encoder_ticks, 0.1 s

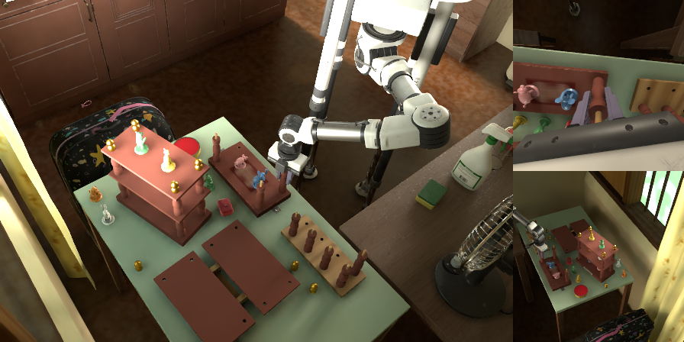R joints -36 101 106 129 -89 -71 -77, 575 -158 102, 0 0 -100, 24 97 0, 24. Torso joints 666. Base. Camera 1466 -3 1276, -59 -17 -79, -33 94 5
1638,3199,3255,3512,1036,1244,1166,24,666,0,0,2048

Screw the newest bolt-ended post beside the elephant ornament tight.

1640,3202,3258,3512,1035,1249,1501,0,666,0,0,2048
